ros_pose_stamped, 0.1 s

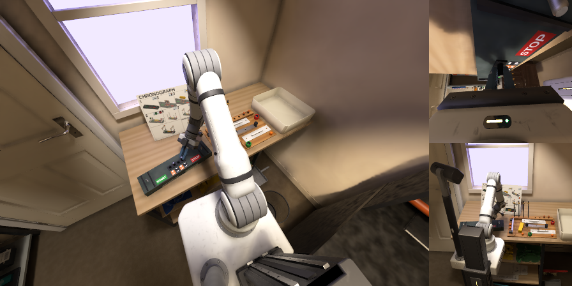R 446 125 74, -40 59 -71, -83 -55 1, 12. Base. Head -23 54. Camera -8 121 776, 54 -23 -81, -39 -92 0
pose: {position: {x: 0.4464, y: 0.1252, z: 0.0743}, orientation: {x: -0.813, y: 0.437, z: 0.340, w: 0.178}}
gripper: {position: 0.0125}
base: {forward: 0.0000, left: 0.0000, turn_left: 0.000}
head: {pan: -0.400, tilt: 0.939}

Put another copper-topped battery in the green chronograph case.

pose: {position: {x: 0.4465, y: 0.1253, z: 0.0671}, orientation: {x: -0.813, y: 0.438, z: 0.340, w: 0.178}}
gripper: {position: 0.0275}
base: {forward: 0.0002, left: 0.0000, turn_left: 0.000}
